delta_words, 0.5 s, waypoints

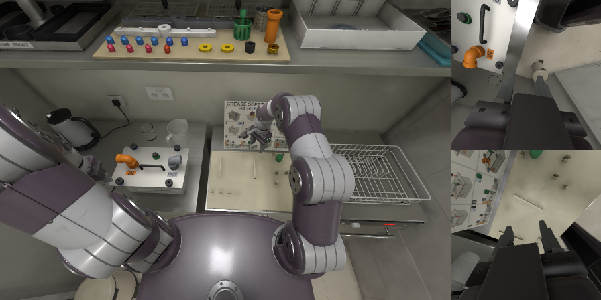R 160 718 503, 0 100 -1, 59 -1 -81, 55. L -393 542 215, 0 100 1, 13 1 -99, 44. Base. Camera 904, 0 83 55, 100 0 0

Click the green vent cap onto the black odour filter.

R right 121 down 96 away 30 ccw 34 L right 0 B500500500
